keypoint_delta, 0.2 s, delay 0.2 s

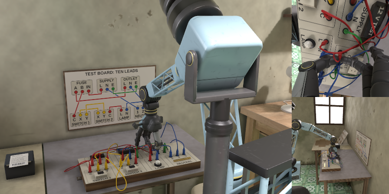R 27 624 1284, 3 100 -1, -51 2 86, 4, tips 0 -16 159, 30 96 176, 0 11 162, -30 95 176. Camera 1519, 0 27 96, 100 0 0

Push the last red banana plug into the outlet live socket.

R499487500498500503503500496t500516489i500500500m500476483r500501500
